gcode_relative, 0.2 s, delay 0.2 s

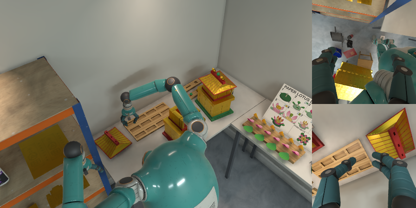R 540 -130 927, 1 1 -100, 52 85 1, 37, tips 0 -28 145, 12 27 147, -12 27 146. L 199 349 1200, 0 0 -100, 0 -100 0, 126, tips 0 75 145, 12 -74 147, -12 -74 147. Base. Camera -486 481 2268, 54 -45 -71, -68 -73 -5

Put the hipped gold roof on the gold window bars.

T1 G91 G1 X20.3 Y32.7 Z-18.6 A-0.1 B0.1 C8.0 S37.6
